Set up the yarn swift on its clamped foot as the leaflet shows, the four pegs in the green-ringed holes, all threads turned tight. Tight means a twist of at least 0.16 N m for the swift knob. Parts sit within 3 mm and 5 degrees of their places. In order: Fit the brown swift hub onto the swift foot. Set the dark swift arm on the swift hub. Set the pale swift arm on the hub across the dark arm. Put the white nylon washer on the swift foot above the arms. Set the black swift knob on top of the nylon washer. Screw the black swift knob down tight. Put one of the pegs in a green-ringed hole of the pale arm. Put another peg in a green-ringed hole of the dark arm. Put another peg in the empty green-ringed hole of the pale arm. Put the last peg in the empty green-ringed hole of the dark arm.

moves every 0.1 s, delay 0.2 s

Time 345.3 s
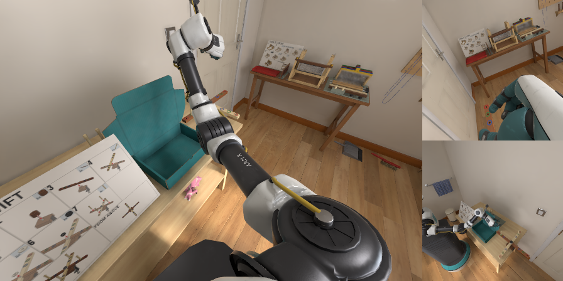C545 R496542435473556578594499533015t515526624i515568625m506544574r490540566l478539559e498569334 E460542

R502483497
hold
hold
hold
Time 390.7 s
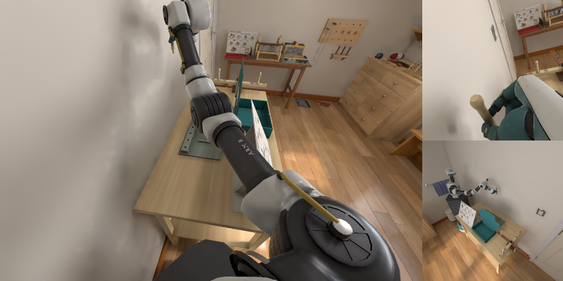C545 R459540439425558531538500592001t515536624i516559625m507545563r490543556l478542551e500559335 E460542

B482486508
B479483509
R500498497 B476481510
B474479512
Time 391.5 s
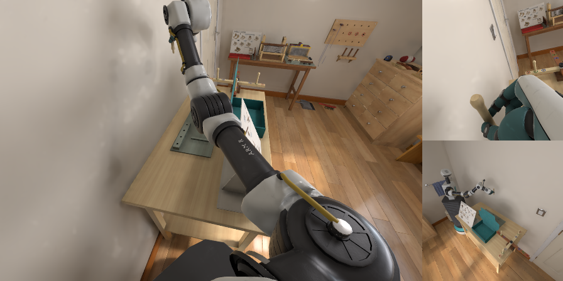C545 R459540439425558531538500592001t516536624i516559625m507545563r490543556l478542551e501559334 E460542

B462469517
B461468518
B460467518
B459466518
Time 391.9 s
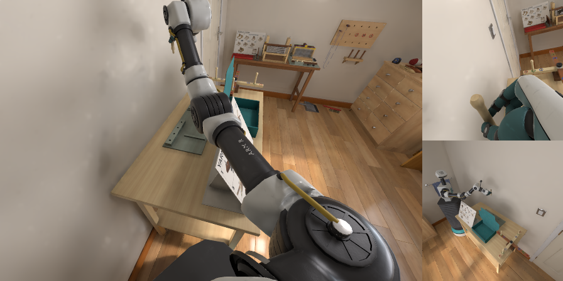C545 R459540439424558531538500592001t516536624i516559625m507545563r490543556l478542551e501559334 E460542

B458465519
B458466519
B458466519
B457465519
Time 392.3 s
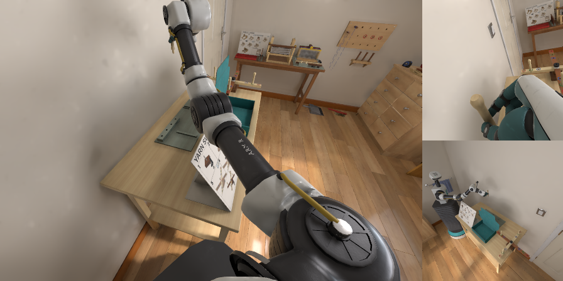C545 R459540439424558531538500592001t516536624i516559625m507545563r490543556l478542551e499559335 E460542

B459466519
B459466519
B460467518
B462469517
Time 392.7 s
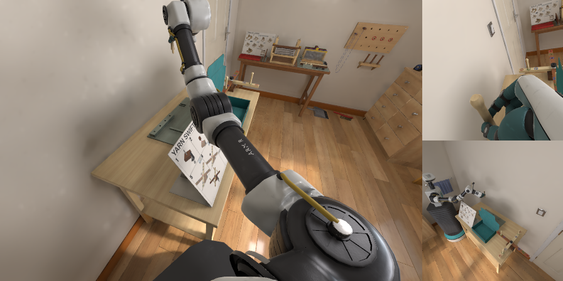C545 R459540439424558531538500592001t516536624i516559625m507545563r490543556l478542551e500559335 E460542

B464471516
B465472516
B467473515
B471475513
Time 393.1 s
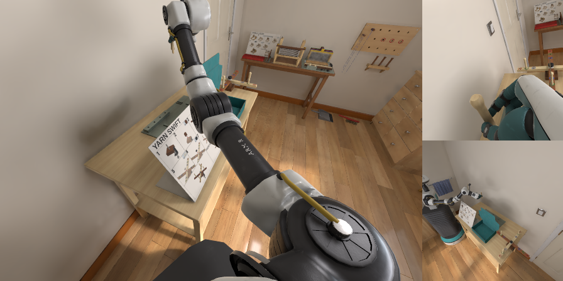C545 R458540439424558531538500592001t516536624i516559625m507545563r490543556l478542551e500559335 E460542

B473478512
B475480511
B479483510
B482486508
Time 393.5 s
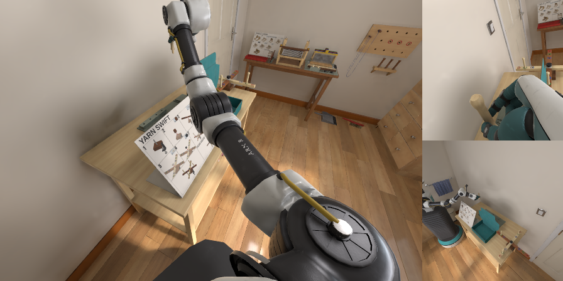C545 R458540439424558531538500592001t516536624i516559625m507545563r490543556l478542551e499558335 E460542

B485488507
B488490505
B492493503
B496497502
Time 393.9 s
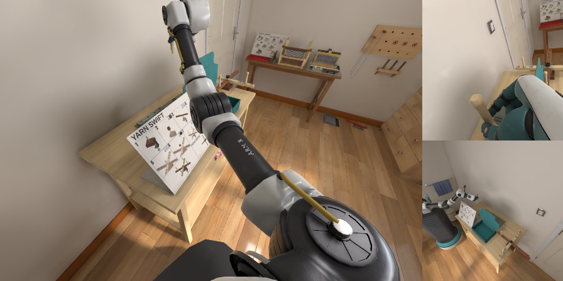C545 R458540439424558531538500592001t516536624i516559625m507545563r490543556l478542551e498559335 E460542

B499498501
B501496500
B502492501
B504486502
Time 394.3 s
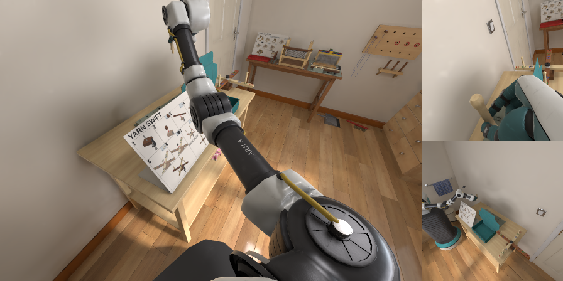C545 R458540439425558531538500592001t516536624i516559625m507545563r490543556l478542551e498559336 E460542

B505481502
B506476502
B506471502
B508467503
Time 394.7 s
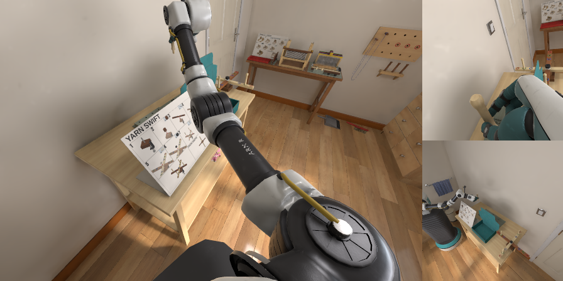C545 R459540440425558531538500592001t516536624i516559625m507545563r490543556l478542551e500559337 E460542

B509463504
B510458504
B511455504
B512451505
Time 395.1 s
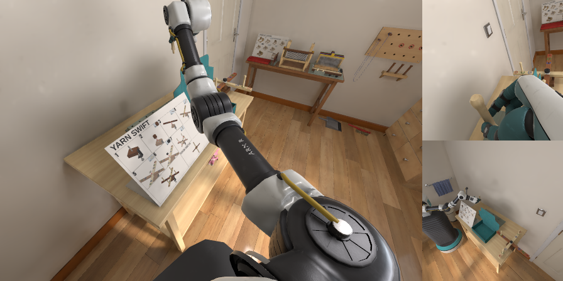C545 R459540440424558531538500592001t516536624i516559625m507545563r490543556l478542551e500559338 E460542

B512447505
B513445505
B514441506
B515439506
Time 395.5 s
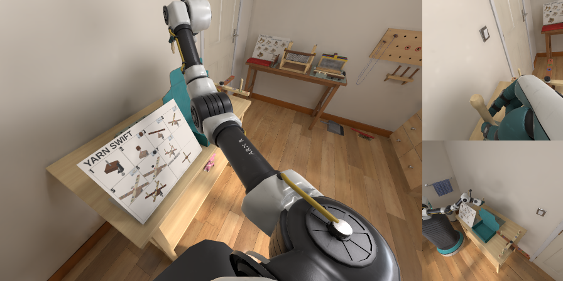C545 R459540440425558531538500592001t516536624i516559625m507545563r490543556l478542551e501559338 E460542

B515437506
B516435506
B516433506
B516433506
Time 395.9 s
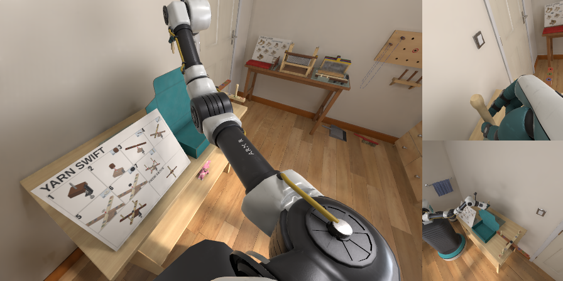C545 R459540439425558531538500592001t516536624i516559625m507545563r490543556l478542551e501559338 E460542

B517431507
B517430507
B516431507
B516432506
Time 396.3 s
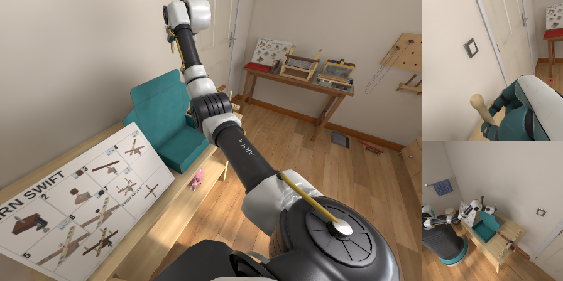C545 R459540439424558531538500592001t516536624i516559625m507545563r490543556l478542551e501559338 E460542

B517432506
B516433506
B516434507
B516436507
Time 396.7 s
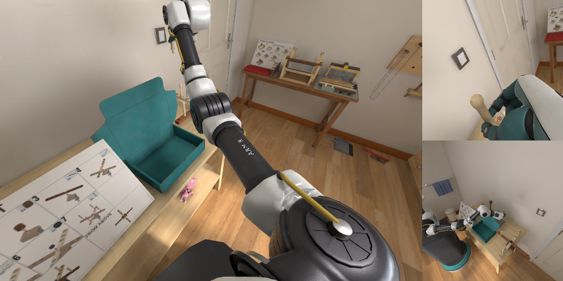C545 R459540439424558531538500592001t516536624i516559625m507545563r490543556l478542551e500559338 E460542

B515438506
B514441505
B513444505
B512448505
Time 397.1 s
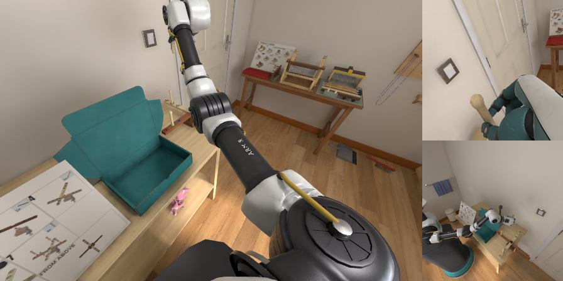C545 R459540439424558531538500592001t516536624i516559625m507545563r490543556l478542551e500559337 E460542

B512450505
B511454504
B510458504
B509463504
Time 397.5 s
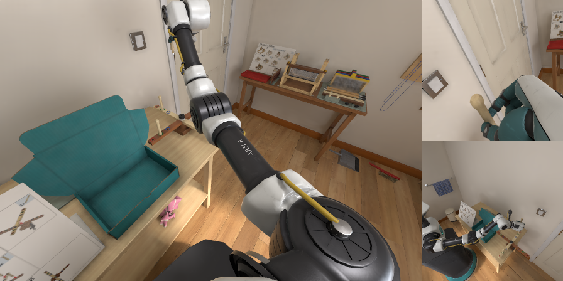C545 R458540439424558531538500592001t516536624i516559625m507545563r490543556l478542551e499559337 E460542

B508466503
B507471503
B506475502
B505480502
